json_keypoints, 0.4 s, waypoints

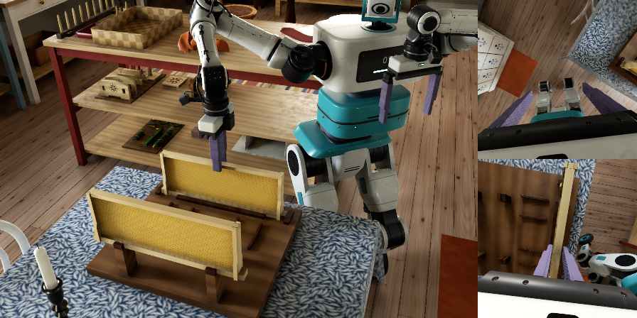R 191 -537 168, -1 1 -100, -77 63 1, 25. L 303 -35 284, 0 0 -100, 0 -100 0, 128. Base. Camera 1254 -806 909, -80 24 -55, 31 95 -3
{"right": {"points": [192.0, -537.7, 287.8, 208.5, -551.5, 167.6, 173.6, -522.8, 168.0]}, "left": {"points": [303.2, -35.3, 404.2, 303.2, -109.4, 284.2, 303.1, 38.6, 284.1]}, "base": [0.0, 0.0, 0.000]}

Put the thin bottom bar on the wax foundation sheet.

{"right": {"points": [192.1, -537.7, 299.8, 214.9, -556.7, 179.5, 167.2, -517.6, 180.1]}, "left": {"points": [302.9, -35.4, 404.7, 303.0, -109.4, 284.7, 302.9, 38.6, 284.7]}, "base": [0.2, 0.2, 0.001]}
